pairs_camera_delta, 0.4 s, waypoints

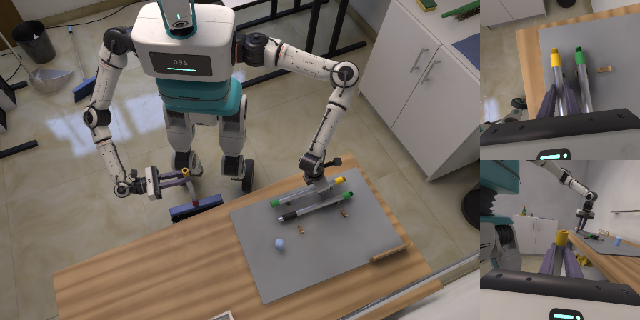R -204 62 1423, 97 -21 9, 23 84 -49, 21. L 321 105 1397, 34 36 87, 35 81 -48, 20. Base. Camera 1309, -3 -50 -87

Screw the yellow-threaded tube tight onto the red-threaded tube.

R: position x=+0 y=+0 z=+0 grip=-21 | L: position x=-59 y=-31 z=-44 rotation rx=-0.8 ry=-6.9 rz=+6.9 grip=-20 | base forward=+0 left=+0 turn_left=+0.0
